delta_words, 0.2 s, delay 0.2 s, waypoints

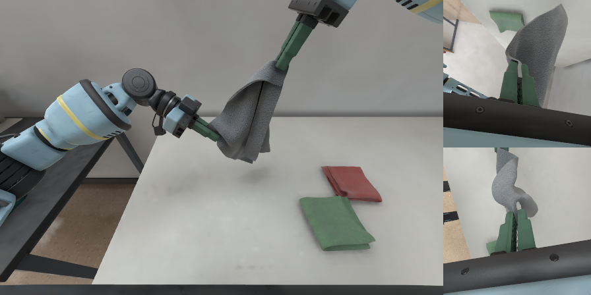R 121 97 336, -36 93 -1, -1 0 100, 4. L -19 271 310, 83 52 -22, 25 1 97, 3. Base. Head 0 46. Camera 1320, 0 72 70, 100 0 0

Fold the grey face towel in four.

R right 10 down 15 away 5 tipaway 0 close 1 L left 30 up 10 away 15 tipaway 3 ccw 4 tipleft 12 close 2 B500500500 E500500
